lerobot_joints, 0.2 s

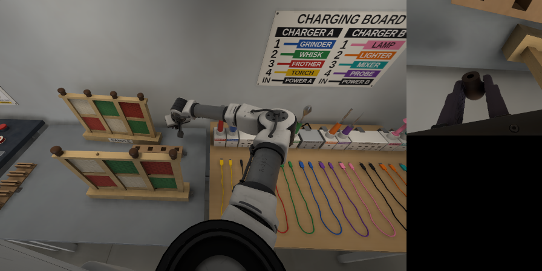R joints 21 91 -105 94 -110 50 45, 808 303 853, 38 34 -86, -62 78 4, 26. Torso joints 665. Base. Head 14 48. Camera 247 19 1455, 65 16 -74, 24 -97 0
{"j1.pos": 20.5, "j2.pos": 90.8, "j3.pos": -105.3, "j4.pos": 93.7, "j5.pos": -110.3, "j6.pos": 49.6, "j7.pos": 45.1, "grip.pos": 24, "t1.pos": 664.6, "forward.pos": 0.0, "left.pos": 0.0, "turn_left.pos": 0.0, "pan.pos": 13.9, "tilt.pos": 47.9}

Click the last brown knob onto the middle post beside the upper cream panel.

{"j1.pos": 25.2, "j2.pos": 92.0, "j3.pos": -103.0, "j4.pos": 99.6, "j5.pos": -109.0, "j6.pos": 45.0, "j7.pos": 37.8, "grip.pos": 0, "t1.pos": 664.6, "forward.pos": -0.1, "left.pos": 0.2, "turn_left.pos": 0.0, "pan.pos": 14.0, "tilt.pos": 48.0}
